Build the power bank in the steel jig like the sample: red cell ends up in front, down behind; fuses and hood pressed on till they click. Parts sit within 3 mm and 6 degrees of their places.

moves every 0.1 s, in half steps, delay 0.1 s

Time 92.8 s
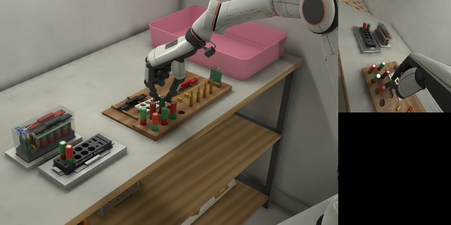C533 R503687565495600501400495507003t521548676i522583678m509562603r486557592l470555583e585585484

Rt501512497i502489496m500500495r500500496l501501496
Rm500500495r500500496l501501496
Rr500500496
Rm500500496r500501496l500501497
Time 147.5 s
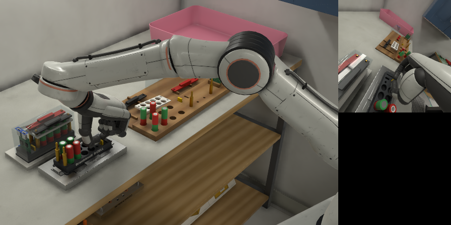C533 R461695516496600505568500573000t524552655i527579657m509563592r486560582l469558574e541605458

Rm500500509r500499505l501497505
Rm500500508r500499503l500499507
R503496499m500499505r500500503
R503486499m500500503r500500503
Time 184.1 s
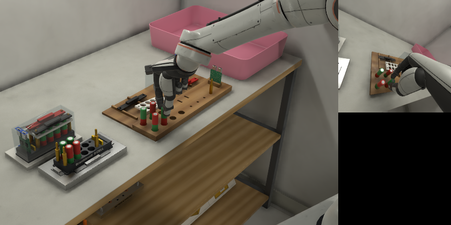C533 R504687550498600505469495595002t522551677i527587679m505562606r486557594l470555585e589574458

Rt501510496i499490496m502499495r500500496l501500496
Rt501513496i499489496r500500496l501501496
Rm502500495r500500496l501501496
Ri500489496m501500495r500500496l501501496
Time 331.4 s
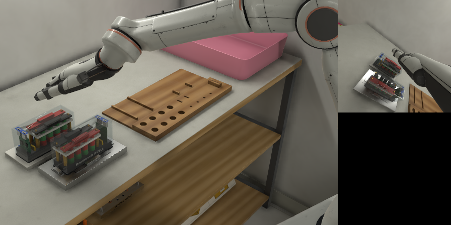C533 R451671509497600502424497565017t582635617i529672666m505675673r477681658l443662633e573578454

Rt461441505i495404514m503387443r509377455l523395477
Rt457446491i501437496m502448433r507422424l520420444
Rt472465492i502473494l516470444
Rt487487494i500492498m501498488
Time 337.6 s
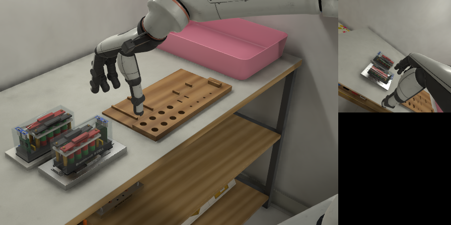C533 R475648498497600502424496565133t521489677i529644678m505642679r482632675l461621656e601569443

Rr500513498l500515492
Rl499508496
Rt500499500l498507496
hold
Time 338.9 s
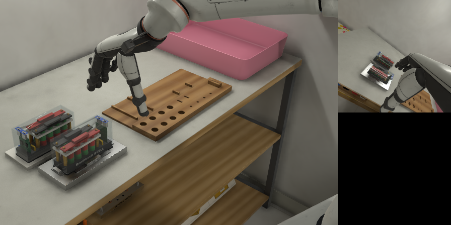C533 R475648498497600503424496565136t522484675i530648677m506649678r482649673l461643648e601569443

done
